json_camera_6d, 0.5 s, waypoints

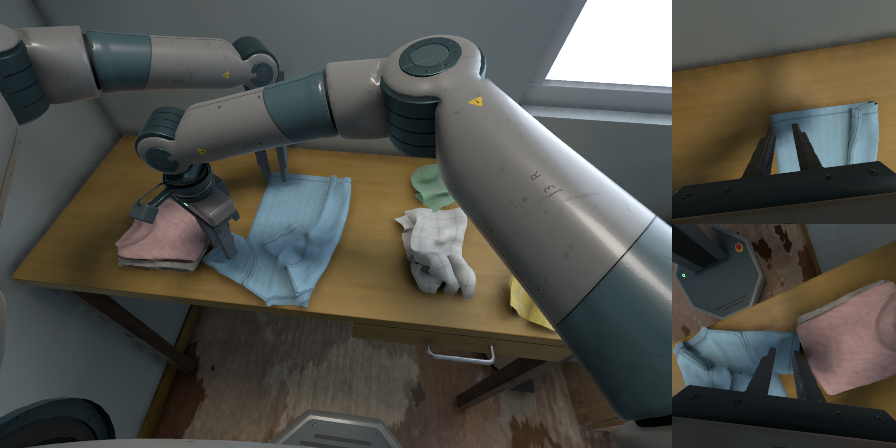R -222 44 650, 0 60 80, -78 -50 38, 31. L -141 -116 766, 0 60 80, 99 9 -7, 31. Base. Head 7 53. Camera 1414, 0 -60 -80
{"right": {"position": [-0.222, 0.044, 0.650], "rotation": [-0.623, 0.625, -0.470, -0.782, -0.496, 0.376], "gripper": 0.031}, "left": {"position": [-0.141, -0.116, 0.766], "rotation": [0.112, -0.793, 0.599, 0.994, 0.090, -0.066], "gripper": 0.031}, "base": [0.000, 0.000, 0.000], "head": [0.122, 0.920]}

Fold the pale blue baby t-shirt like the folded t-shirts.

{"right": {"position": [-0.200, 0.029, 0.632], "rotation": [-0.658, 0.601, -0.453, -0.753, -0.524, 0.398], "gripper": 0.031}, "left": {"position": [-0.141, -0.125, 0.758], "rotation": [0.112, -0.793, 0.599, 0.994, 0.090, -0.066], "gripper": 0.031}, "base": [0.000, 0.000, 0.000], "head": [0.120, 0.919]}
